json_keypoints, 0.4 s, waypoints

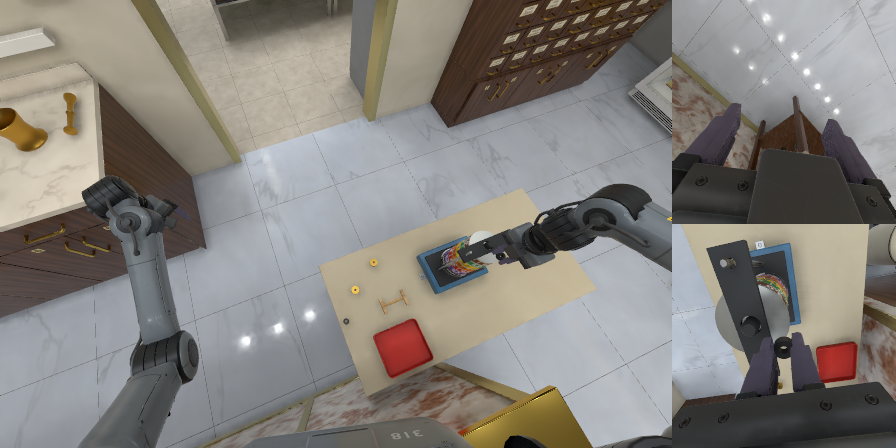R 337 -476 332, 0 1 -100, -96 -27 0, 19. L 508 431 332, 0 0 -100, 81 -58 0, 94. Base. Camera 216 -6 1011, 36 -4 -93, -11 -99 0
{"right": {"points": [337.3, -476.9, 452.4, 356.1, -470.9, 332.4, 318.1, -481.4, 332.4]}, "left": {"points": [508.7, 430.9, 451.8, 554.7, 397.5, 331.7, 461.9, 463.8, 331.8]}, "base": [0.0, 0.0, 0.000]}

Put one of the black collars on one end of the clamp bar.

{"right": {"points": [396.9, -547.9, 477.0, 406.5, -544.9, 357.0, 386.9, -550.3, 357.1]}, "left": {"points": [508.7, 430.9, 451.8, 554.7, 397.6, 331.8, 461.9, 463.8, 331.9]}, "base": [0.0, -0.1, 0.000]}
